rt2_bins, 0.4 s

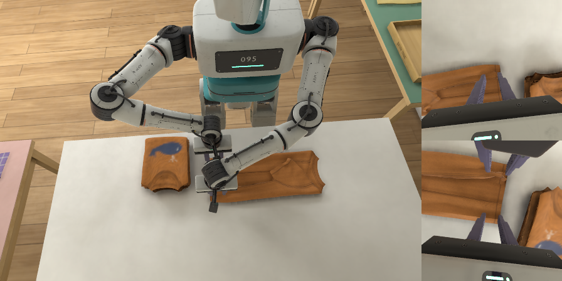R 352 -124 41, 5 0 -100, 4 -100 0, 36. L 479 -116 58, -5 0 -100, 4 -100 0, 34. Base. Camera 716 -94 1006, -42 -4 -90, 2 100 -5

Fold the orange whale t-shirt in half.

0 128 128 123 128 128 128 183 128 125 112 128 128 128 186 128 128 128
